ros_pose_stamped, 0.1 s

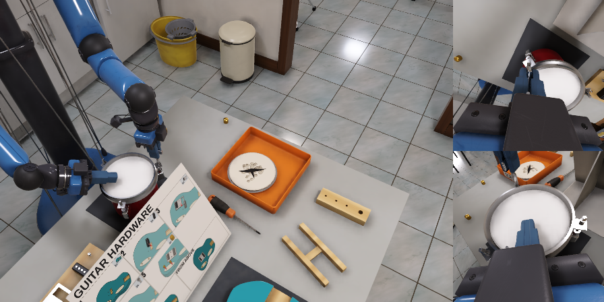R 582 79 154, 26 86 -43, 96 -29 0, 0. L 604 219 194, 0 0 -100, 65 -76 0, 8. Base. Camera 1343 8 1100, -53 33 -78, 57 82 -3
right_pose: {position: {x: 0.5817, y: 0.0791, z: 0.1539}, orientation: {x: -0.680, y: -0.504, z: -0.428, w: 0.316}}
right_gripper: {position: 0.0000}
left_pose: {position: {x: 0.6040, y: 0.2192, z: 0.1935}, orientation: {x: 0.937, y: 0.349, z: -0.001, w: 0.000}}
left_gripper: {position: 0.0076}
base: {forward: 0.0000, left: 0.0000, turn_left: 0.000}

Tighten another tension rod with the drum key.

right_pose: {position: {x: 0.5808, y: 0.0789, z: 0.1468}, orientation: {x: -0.684, y: -0.506, z: -0.421, w: 0.314}}
right_gripper: {position: 0.0004}
left_pose: {position: {x: 0.6052, y: 0.2196, z: 0.1902}, orientation: {x: 0.937, y: 0.349, z: -0.002, w: 0.000}}
left_gripper: {position: 0.0002}
base: {forward: 0.0002, left: 0.0001, turn_left: 0.000}
